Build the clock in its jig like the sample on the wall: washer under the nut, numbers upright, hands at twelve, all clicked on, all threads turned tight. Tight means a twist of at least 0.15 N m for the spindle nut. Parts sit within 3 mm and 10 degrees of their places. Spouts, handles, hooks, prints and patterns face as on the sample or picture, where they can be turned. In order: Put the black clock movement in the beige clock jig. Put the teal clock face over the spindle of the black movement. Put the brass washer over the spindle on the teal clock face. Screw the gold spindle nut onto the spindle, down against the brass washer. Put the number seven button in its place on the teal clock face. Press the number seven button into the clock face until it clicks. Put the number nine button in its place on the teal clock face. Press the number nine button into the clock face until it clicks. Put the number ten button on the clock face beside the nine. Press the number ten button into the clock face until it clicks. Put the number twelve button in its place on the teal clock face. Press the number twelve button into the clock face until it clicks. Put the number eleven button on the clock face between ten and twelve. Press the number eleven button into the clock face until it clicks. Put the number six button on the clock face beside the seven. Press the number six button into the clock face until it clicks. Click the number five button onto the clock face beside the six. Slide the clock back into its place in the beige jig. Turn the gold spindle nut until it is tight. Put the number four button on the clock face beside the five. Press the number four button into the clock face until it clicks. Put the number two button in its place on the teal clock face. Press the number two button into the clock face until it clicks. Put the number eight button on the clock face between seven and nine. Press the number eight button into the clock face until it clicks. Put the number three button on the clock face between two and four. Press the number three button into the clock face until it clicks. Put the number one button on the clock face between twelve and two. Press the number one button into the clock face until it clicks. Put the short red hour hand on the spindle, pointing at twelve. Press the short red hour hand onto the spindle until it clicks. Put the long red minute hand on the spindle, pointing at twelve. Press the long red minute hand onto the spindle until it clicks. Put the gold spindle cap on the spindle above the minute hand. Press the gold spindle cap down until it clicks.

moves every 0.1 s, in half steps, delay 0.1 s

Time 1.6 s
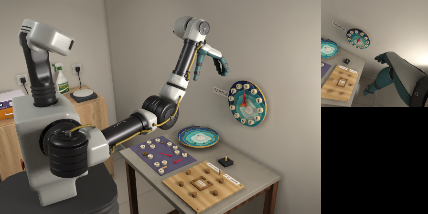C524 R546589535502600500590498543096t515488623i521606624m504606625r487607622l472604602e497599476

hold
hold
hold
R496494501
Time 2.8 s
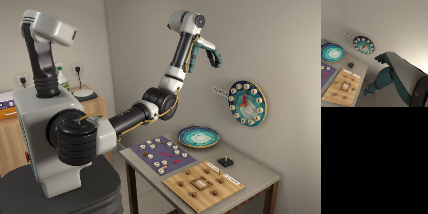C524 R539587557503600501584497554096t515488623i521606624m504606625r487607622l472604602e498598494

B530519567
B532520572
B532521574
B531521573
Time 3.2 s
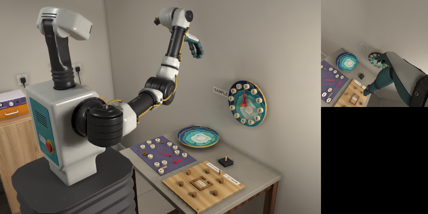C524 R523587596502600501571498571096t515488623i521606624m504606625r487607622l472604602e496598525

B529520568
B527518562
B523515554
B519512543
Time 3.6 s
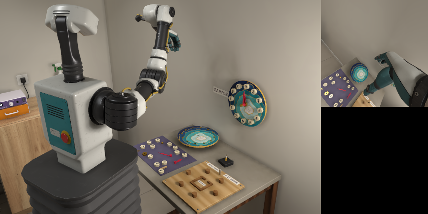C524 R501587626502600501556498583096t515488623i521606624m504606625r487607622l472604602e488599551

B513508529
B507504515
hold
hold
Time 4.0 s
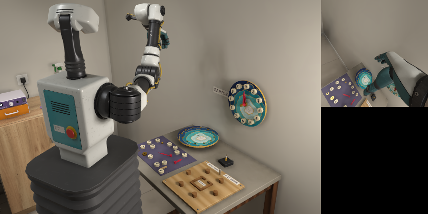C524 R493587635502600501551498586096t515488623i521606624m504606625r487607622l472604602e484599559

hold
hold
hold
hold
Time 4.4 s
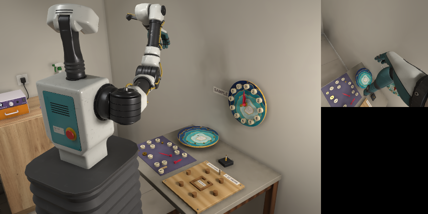C524 R494587634502600502551498586096t515488623i521606624m504606625r487607622l472604602e485598558

hold
hold
hold
hold
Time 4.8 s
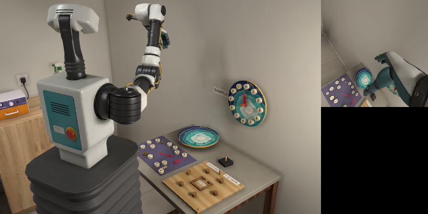C524 R493587634502600502551498586096t515488623i521606624m504606625r487607622l472604602e485598558

hold
hold
Ri501500500r500492501l500499501
Ri502500500m501500500r500462496l502480507
Rm502500500r502437471l505448498
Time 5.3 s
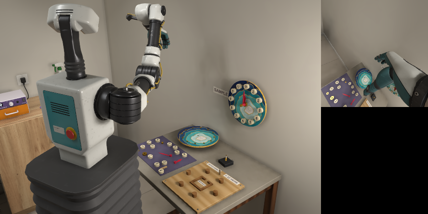C524 R493587634502600502551498586096t515488623i522605624m504606625r487594623l472600605e485598558

Ri502500500m502500500r502445450l507437472
Rr502472451l505457452
Rr501494471l503484462
Rl500501482
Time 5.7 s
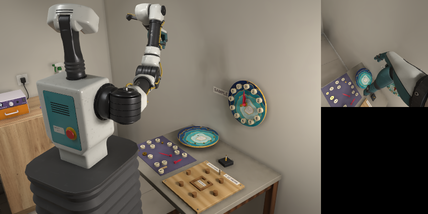C524 R493587634502600502551498586096t515488623i524605624m506606625r489540570l479538566e485598558

Rr500501497l500501495
Rr500500498l500501497
R501500498500502500500
R504506499500504500500
R513512500498508499500l501500499
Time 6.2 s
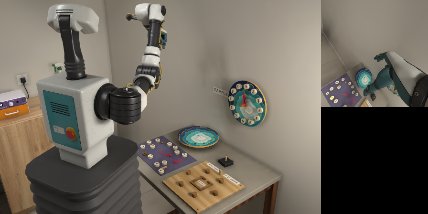C524 R494587634502600502552498585096t515488623i524605624m506606625r490540566l478539560e485599558

R519518500498512499500
R525526499498516499500
R530534499498518499500
R536540498497522497500
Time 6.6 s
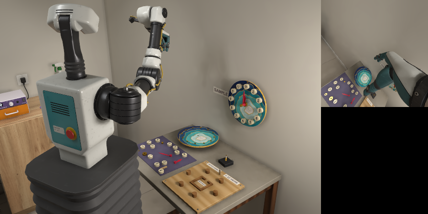C524 R498592634502600500559499580096t515488623i524605624m506606625r490540566l479539560e486602558

R543546496497526497500
R548552494497530497500
R555558492495532494500
R558564486496534493500
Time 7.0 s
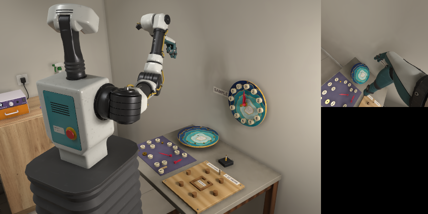C524 R508602633503600497573499568096t515488623i524605624m506606625r490540566l479539560e487608557

R562570481494536492500
R566574474495540490500
R571580467493542488500
R573584460494544486500
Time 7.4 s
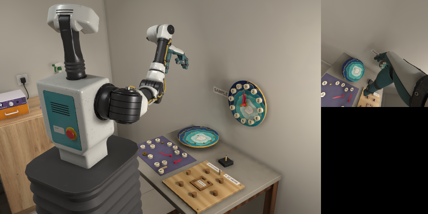C524 R522617629508599492588497547096t515488623i524605624m506606625r490540566l479539560e488618555

R573584451493544481500
R574584443492544479500
R574584435491544476500
R573582424490546472500
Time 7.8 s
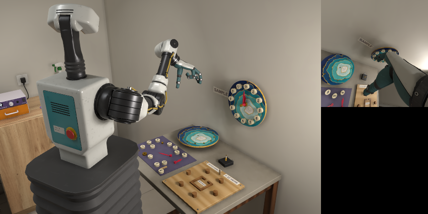C524 R537635618516597484597487518096t515488623i524605624m506606625r490540566l479539560e488630550

R571580413489546467500
R568574406488544463500
R566566399488540459500
R561556395487538452500
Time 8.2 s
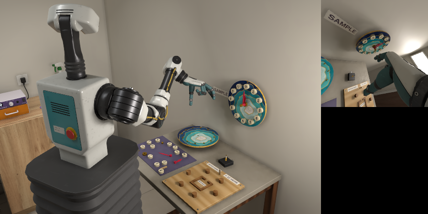C524 R553651600530590469593465490096t515488623i524605624m506606625r490540566l479539560e488643542

R557544394487532446500
R555530395487526440500
R551512401488516436500
R548492412488504429500
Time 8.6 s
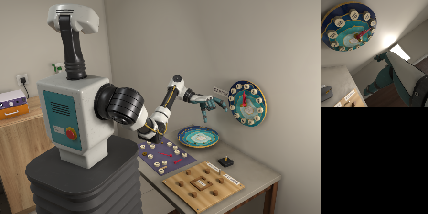C524 R566658579553571454570433477096t515488623i524605624m506606625r490540566l479539560e486655532

R544470430488488423500
R534456458488472423500
R521450486486458429500
R507450511485450441500
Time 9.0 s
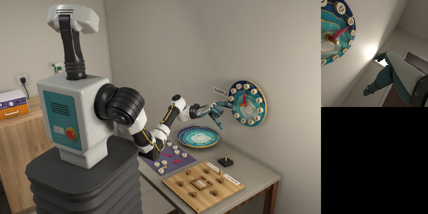C524 R576651567585532458530405489096t515488623i524605624m506606625r490540566l479539560e482666518

R496456528482444450500
R486466540479440460500
R476480545476438470500
R467494546473438477500
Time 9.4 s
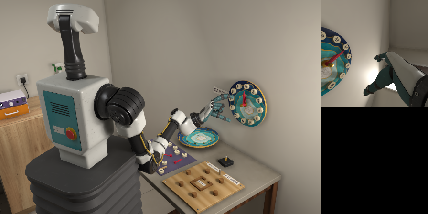C524 R575643574600498493499400507096t515488623i524605624m506606625r490540566l479539560e480672507

R459510546469440484500
R453528544467442492500
R451542537462444501500
R451554531460448507500
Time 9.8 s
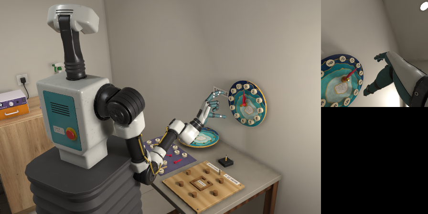C524 R567646585594493534484404525096t515488623i524605624m506606625r490540566l479539560e477676496

R453564523459454512500
R456572514457460518500
R458576506457466525500
R465578500458472529500
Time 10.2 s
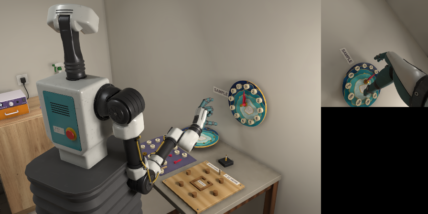C524 R558661590579516559483413547096t515488623i524605624m506606625r490540566l479539560e475678486

R471574493458478533500
R476568489460486536500
R484562485464494537500
R488556484466500538500
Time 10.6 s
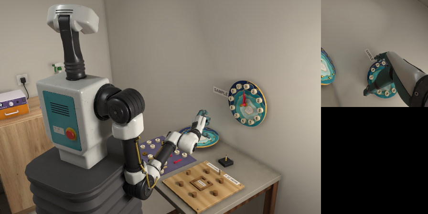C524 R552677588563550560494427568096t515488623i524605624m506606625r490540566l479539560e474678482

R493548483469504539500
R495538482471510539500
R500532481476514539500
R501524482478518537500
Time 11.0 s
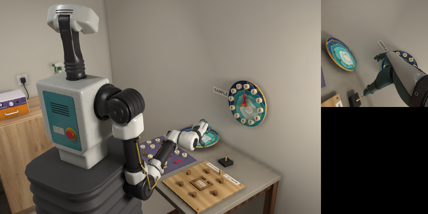C524 R551688584548576544515443581096t515488623i524605624m506606625r490540566l479539560e476678483

R504518480479522535500
R504510480481526534500
R502508480484528533500
R503504478485528529500
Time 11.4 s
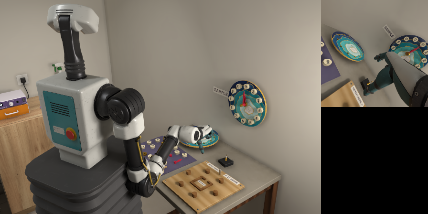C524 R551693579533591527540461583096t515488623i524605624m506606625r490540566l479539560e478677487

R503500478486528525500
R505496478489530524500
R504494480489530522500
R502494480490530520500
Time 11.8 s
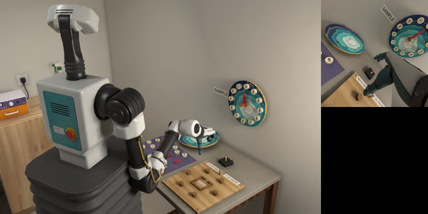C524 R552694574519597514562477575096t515488623i524605624m506606625r490540566l479539560e480676491

R500492479490528518500
R500492479493526515500
R500490481494524513500
R499492483495524511500
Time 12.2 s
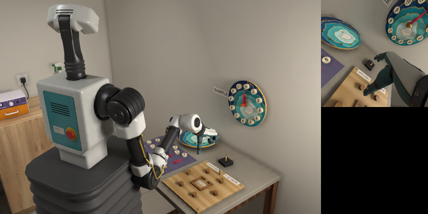C524 R552693569509599506577489562096t515488623i524605624m506606625r490540566l479539560e481676494

R498490485495522511500
R498492487495518509500
R499492489496516507500
R499492489496514505500
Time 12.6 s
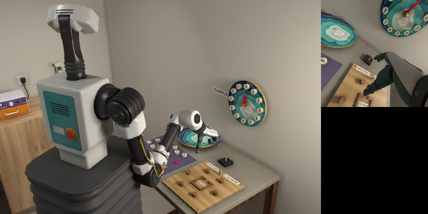C524 R552692566502600502586497551096t515488623i524605624m506606625r490540566l479539560e482675497

R496492493497510503500
R497494495499506502500
R497496497499504502500
hold
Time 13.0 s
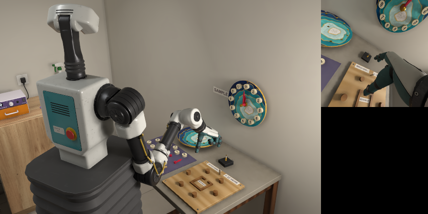C524 R552691565500600500589500545096t515488623i524605624m506606625r490540566l479539560e483675497

hold
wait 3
R496494501
hold
hold
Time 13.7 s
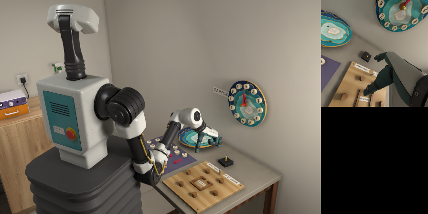C524 R551691564499600500590500544096t515488623i524605624m506606625r490540566l479539560e483675498

hold
R510500507t500510501i500486501m500489500
R524504518t500512501i500485501m500488500
R543518530t500513501m500488500
